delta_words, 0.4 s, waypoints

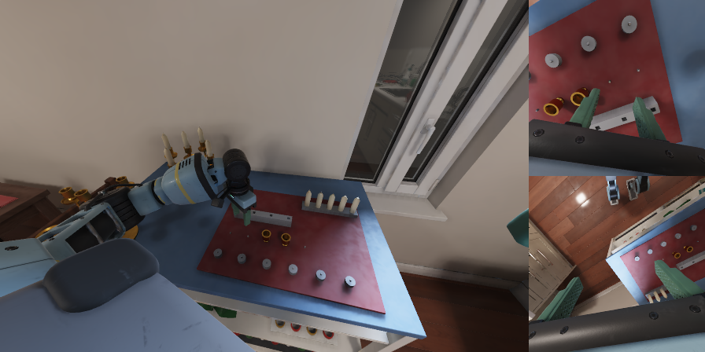R 250 107 51, 0 100 0, -86 0 50, 110. L -78 469 404, 0 100 -1, -67 0 74, 51. Base. Head 30 36. Camera 587, 0 59 80, 100 0 0

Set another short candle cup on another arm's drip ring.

R right 0 L right 84 down 45 near 19 ccw 17
